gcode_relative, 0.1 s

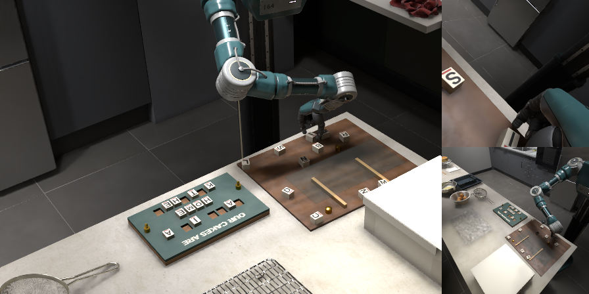R 299 37 32, 0 0 -100, -88 -47 0, 24, tips 15 20 124, 15 74 126, 6 43 74, -10 40 66, -22 39 59. Base. Camera 1990 -693 1268, -80 21 -57, 30 95 -7

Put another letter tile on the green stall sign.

G91 G1 X0.0 Y0.0 Z0.0 A0.0 B0.0 C0.0 S16.1
M100 (thumb) 0.1 0.9 0.0
M100 (index) 0.0 -1.0 0.0
